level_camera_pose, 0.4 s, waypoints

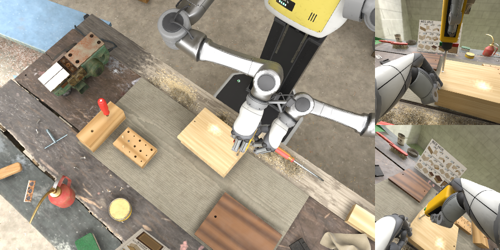R 200 991 377, 1 100 -3, -53 -2 -85, 35, tips 14 25 133, 26 76 135, 8 77 134, -11 47 60. L 244 1125 417, -63 78 5, 19 9 98, 0, tips 22 -48 87, 20 -44 131, 6 -47 81, -11 -43 72. Base. Camera 2055, 2 92 40, 100 -2 0
R550748344501600497447498415035t500500500i500500500m500500500r500500500 L561781354437578505519509598000t500500500i500500500m500500500r500500500 B500500500

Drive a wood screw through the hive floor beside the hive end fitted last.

R550752344501600499447500415021t505541483i497479493m498479493 L561783354438578505519508598000i500502500 B500501500
